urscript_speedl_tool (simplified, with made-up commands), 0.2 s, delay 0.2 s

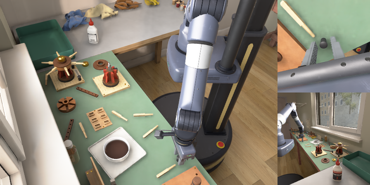R 154 810 457, 0 100 0, -22 0 97, 33. Base. Camera 833, 0 72 70, 100 -1 0

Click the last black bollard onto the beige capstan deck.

speedl(in_tool([0.000, 0.000, 0.002, 0.00, 0.00, 0.00]), a=5)
rq_move(255)
set_base([0.000, 0.000, 0.00])
